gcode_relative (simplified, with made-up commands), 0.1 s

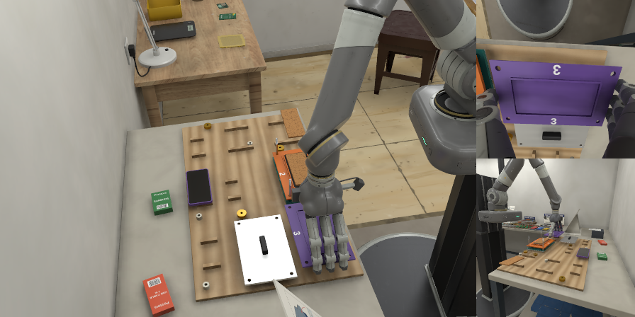R 440 247 59, 0 1 -100, -15 99 1, 152, tips 0 -112 163, 30 109 166, 0 108 166, -30 108 166. Base. Camera 560 1025 966, 6 -76 -65, -100 -2 -7

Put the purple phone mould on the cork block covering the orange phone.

G91 G1 X1.1 Y-10.3 Z17.0
